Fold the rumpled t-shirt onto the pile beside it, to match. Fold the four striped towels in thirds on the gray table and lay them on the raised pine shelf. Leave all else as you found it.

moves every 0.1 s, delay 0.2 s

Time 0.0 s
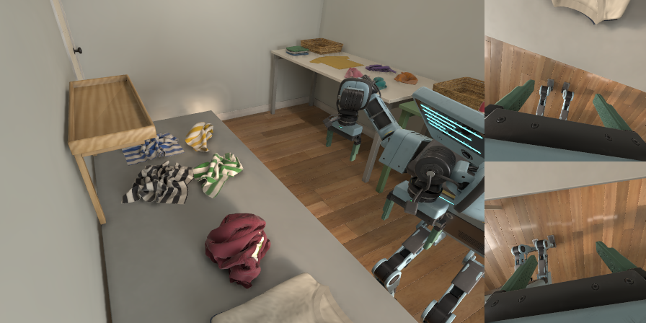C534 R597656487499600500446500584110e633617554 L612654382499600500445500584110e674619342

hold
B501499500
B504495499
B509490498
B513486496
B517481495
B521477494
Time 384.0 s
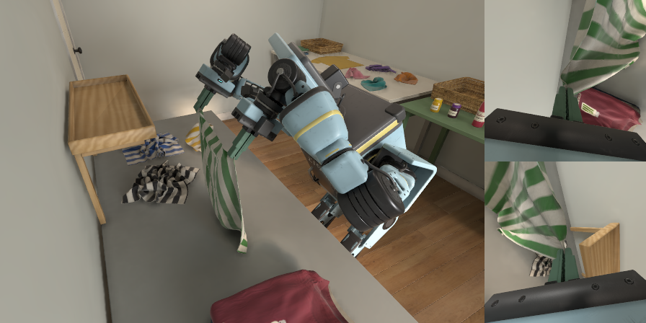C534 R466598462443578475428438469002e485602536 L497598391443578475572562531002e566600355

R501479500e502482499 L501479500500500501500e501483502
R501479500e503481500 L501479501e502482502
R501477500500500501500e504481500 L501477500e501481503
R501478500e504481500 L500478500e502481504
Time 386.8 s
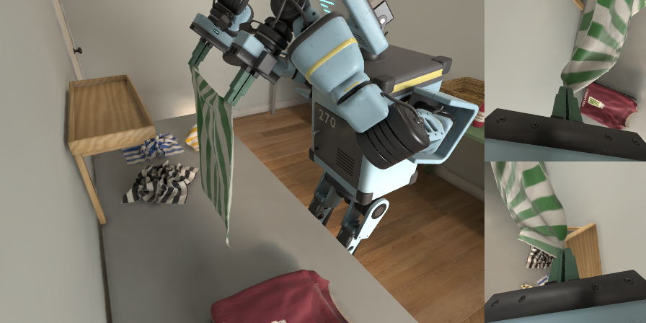C534 R465566462444579475428439468002e496572534 L496566391444579475572561532002e571571365

hold
hold
hold
hold
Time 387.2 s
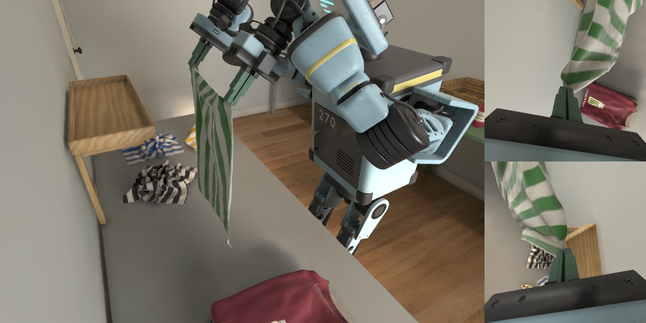C534 R465566462444579475428439468002e496572534 L496566391444579475572562532002e571571365

hold
hold
hold
hold
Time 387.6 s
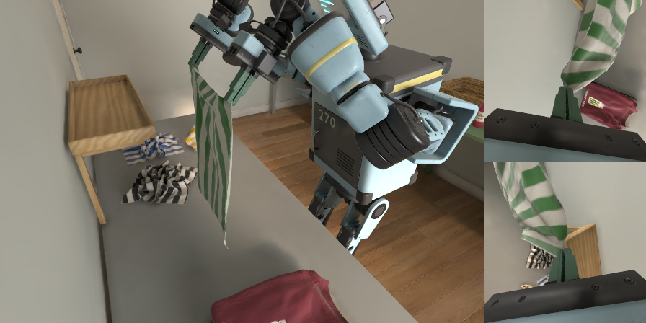C534 R465566462444579475428439468002e496572534 L496566391444579475572562532002e571571365

hold
hold
hold
hold
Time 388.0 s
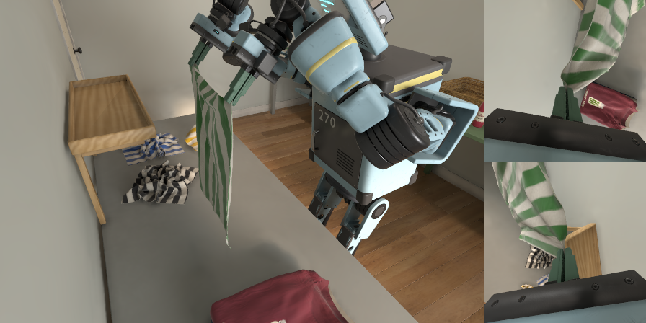C534 R465566462444579475428439468002e496572534 L496566391444579475572562532002e571571365

hold
hold
hold
hold
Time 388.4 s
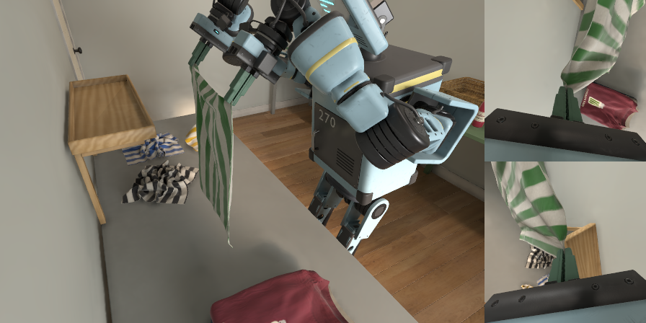C534 R465566462444579475428439468002e496572534 L496566391444579475572562532002e571571365

hold
hold
hold
hold
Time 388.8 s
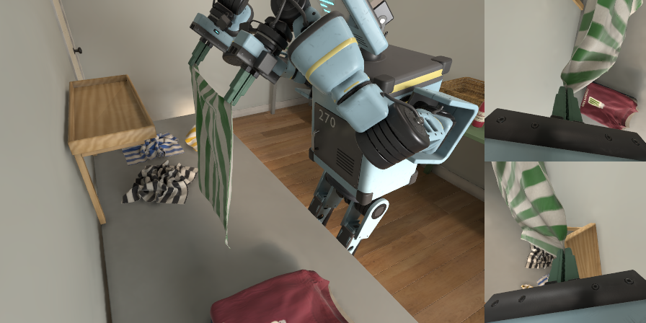C534 R465566462444579475428439468002e496572534 L496566391444579475572562532002e571571365

R498501500 L499501499
R490507496500500502500e500499505 L490507495499500501500e504498498
R480514493499500503500e500501506 L481513490499500502500e503500496
R477516492 L478516489499500503500e501505497
R479517493499499502500 L480517490499500503500
R483516494498499503500 L484516492499500503500
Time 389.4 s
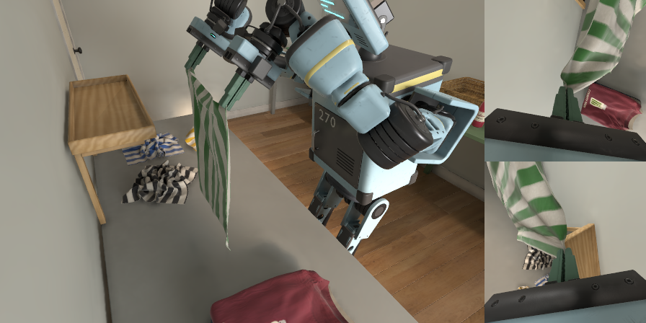C534 R460570460442577475429437469002e496573536 L491570388442578474571563531002e572572364

R486517496498500503500 L487517493499500503500
R489516497499500503500 L490516494498500503500
R491516497499500503500 L492516496498500503500
R493516498498500503500 L493516497499500503500
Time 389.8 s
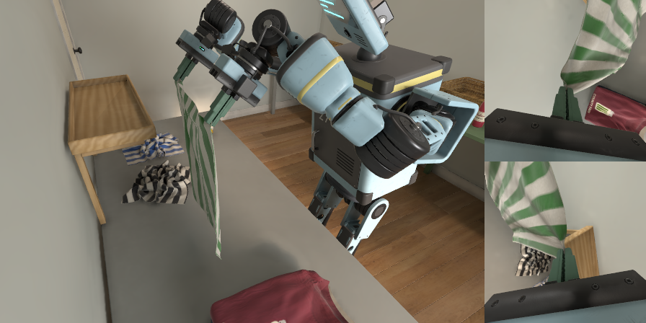C534 R452577457439575473432434470002e494578536 L484577385440575473569566530002e572577362

R495517499498500503500 L495516497499500503500
R497516499499500503500 L497516498499500503500
R499516499499500502500 L499516499
R503516501 L503517501
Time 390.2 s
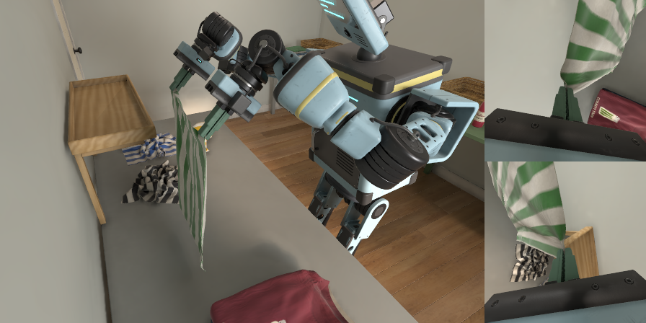C534 R449584457436572472435430471002e494584539 L482584383436572471566570529002e573582360

R507517503501500499500 L507517502500500499500
R511516506501500498500 L511517505501500498500
R515516507501500498500 L515516506501500498500
R517517508501500498500 L518517507501500498500
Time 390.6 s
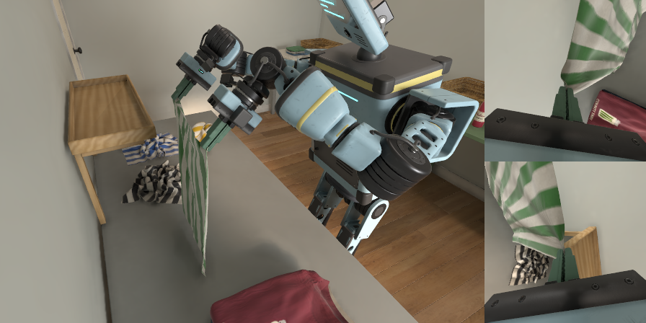C534 R451591457436571472435430471002e493588541 L483592384436572471566570529002e574586358

R519518508501500497500 L519518508501500497500
R519520508502500496500 L519519508502500496500
R519520508502500495500 L519520508502500495500
R521522509502500495500e501506510 L520522509502500495500
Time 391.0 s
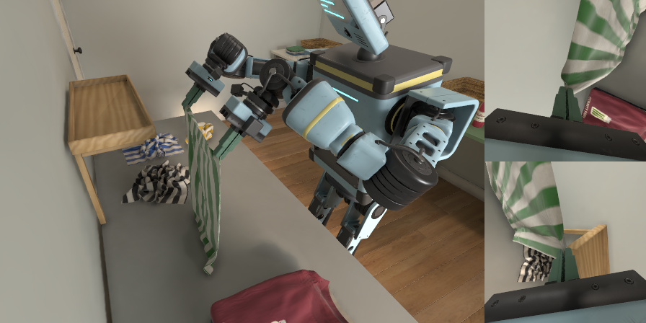C534 R459599461438574473432433470002e493592546 L491599387439574473568567530002e577590355

R522522510502500495500 L522522509502500495500
R523523510502500495500 L524523509502500495500e508506493
R524524510502500495500 L524524510502500495500
R525524511503500494500 L525525510502500495500
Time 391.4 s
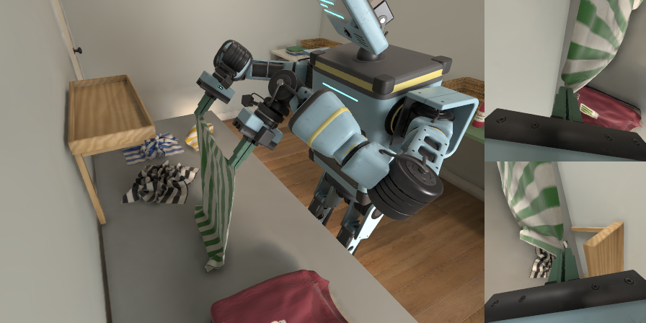C534 R467609465444579475428439468002e493595550 L500609391444579475573561532002e580593353

R525523511503500494500 L525523511502500495500
R525524511502500495500 L525523510502500494500
R524524511502500495500 L524524510502500494500
R524523511502500494500 L524523510502500494500
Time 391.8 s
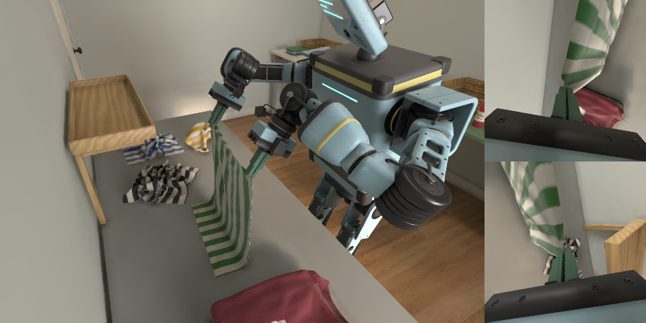C534 R478619469450584478423445466002e494600553 L510619396450584478577555534002e583598351

R523523510502500494500 L524523510503500495500
R522522510503500495500 L523522509503500495500
R523522510503500494500 L522522509502500494500
R523521509503500494500e503506505 L522522509502500494500
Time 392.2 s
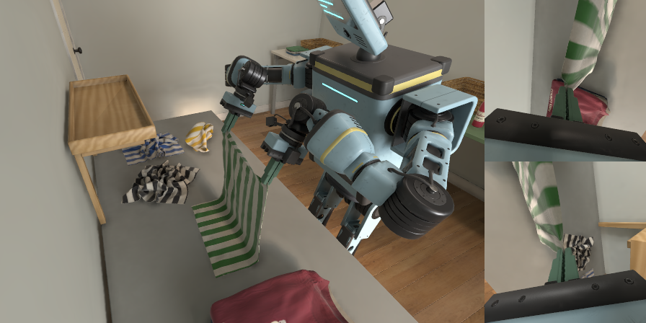C534 R488629474456588480420452465002e495605556 L521629400457588481581547535002e586603349

R522521509502500494500e503507505 L522522509502500494500
R521520509502500494500 L522521509503500494500
R522523510503500494500 L522522509503500493500
R521520510503500495500 L521520509502500494500
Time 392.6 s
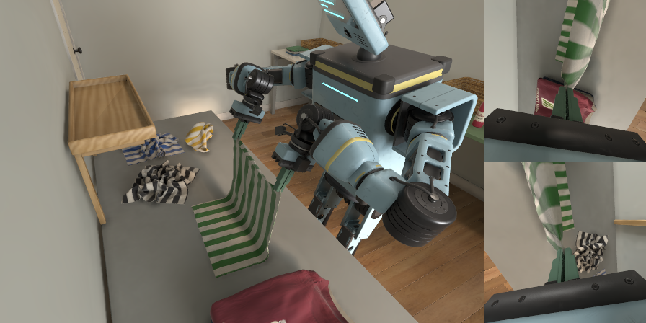C534 R498638478464592484416460463002e496609558 L530638404464592484584539537002e588607349

R521520510503500494500 L522520509502500494500
R521520509502500494500 L522520509502500494500
R522520509502500494500 L521520509502500494500
R521520509502500494500 L521520509503500494500
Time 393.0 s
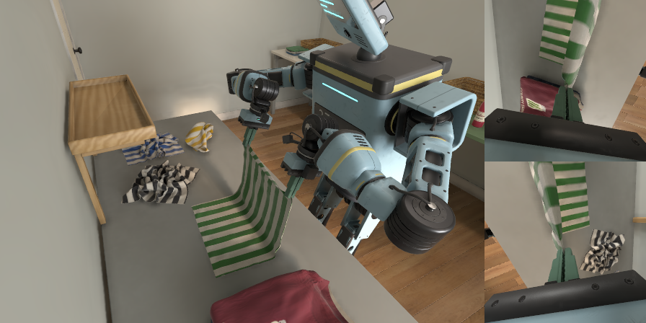C534 R507647482472595488413469462002e497613559 L539647408472595487587531538002e590612349

R521520509503500494500 L521520508503500494500
R520519509503500494500 L521520508502500495500
R519518508502499495500 L519518508502500495500
R512511506501500497500 L512511505
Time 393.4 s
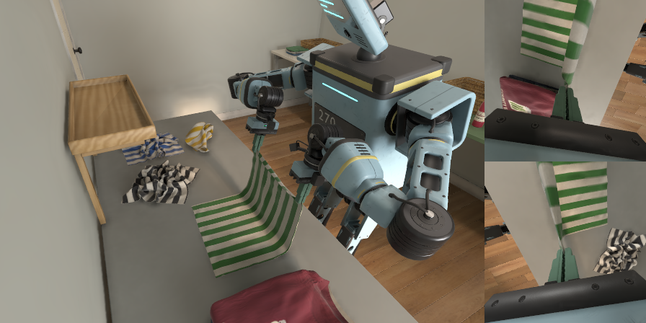C534 R516656486480597491411478461002e499619561 L548656412480598491589522539002e592617349

hold
L500500500500500499500
hold
hold
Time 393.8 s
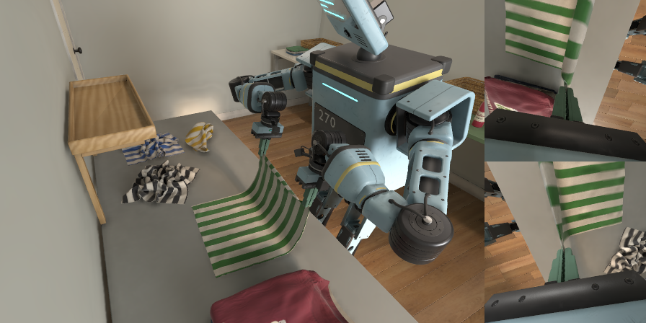C534 R520660488483598492410481460002e500620562 L552660414483598493590518539002e593619349

R500500500
hold
hold
hold
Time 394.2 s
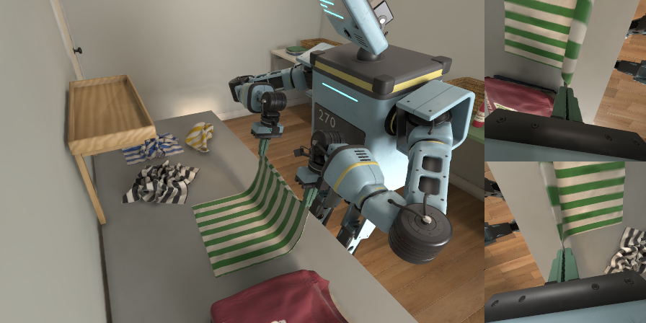C534 R520660488483598492410481460002e500620561 L552660414484598493590518539002e592619349

hold
hold
hold
hold
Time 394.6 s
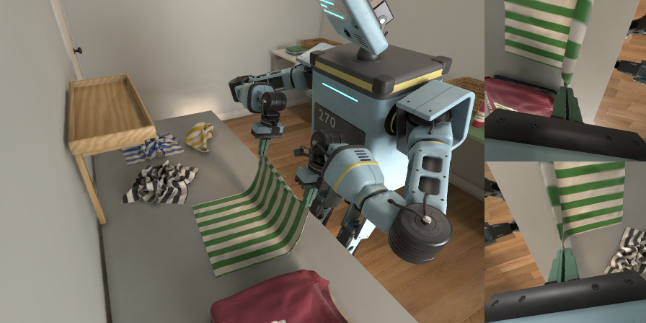C534 R520660488483598492410481460002e500620561 L552660414484598493590518539002e592619349

hold
hold
hold
R507510504502500495500 L506511503502500496500
R514520507504500491500 L511521506504500491500e504507501
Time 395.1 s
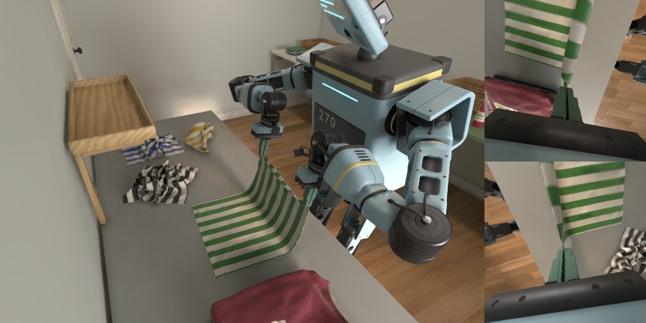C534 R520660488483598492410481460002e500620561 L552660414484598493590518539002e592619349

R515525507505500489500 L512525506505500489500e503509501
R511523506505500489500 L509522504504500489500e503510502
R508523505505500489500 L506523503504500489500e503512503
R505521502504500490500 L503520502505500490500e502509503
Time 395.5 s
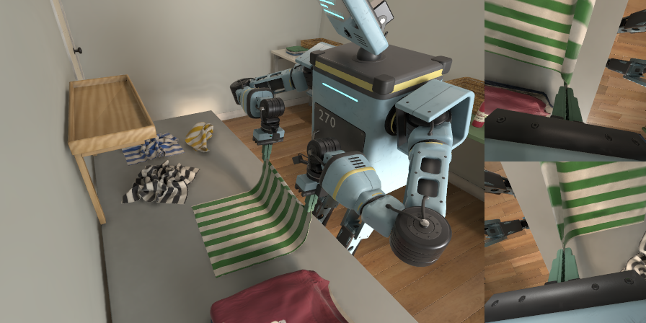C534 R525670491498600499409498460002e502625563 L557670416498600499592502540002e594623350

R501522500504500491500 L500522500504500491500e501509503
R496521498503500493500 L496521498503500493500
R490519496502500495500 L490519496502500494500
R486520495502500494500 L486519494502500494500
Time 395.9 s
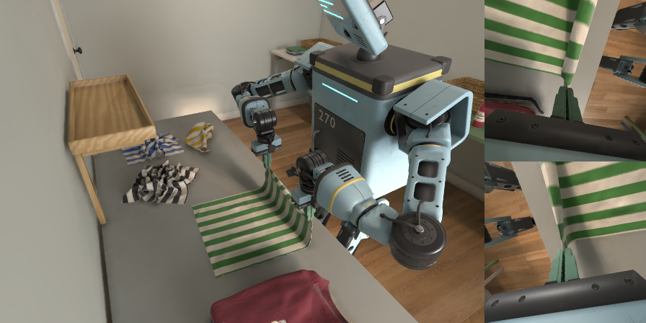C534 R526679491511599505409512460002e504629563 L557679417511599505591488540002e595627351

R483519493503500494500 L483519493502500495500
R482518492503500495500 L482518493503500495500
R482517491503499495500 L481518492503500494500
R480517491502500494500 L479517491502500494500
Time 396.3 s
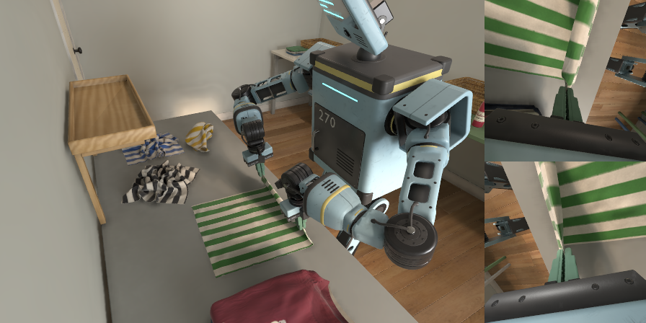C534 R519687488520598509411521461002e504631560 L550687414520598509590478539002e592629354

R477517491502500494500 L477517491502500494500
R476517490503500494500 L476516490502500494500
R477515490503500494500 L477515490503500494500
R479514491503500494500 L479514491503500494500
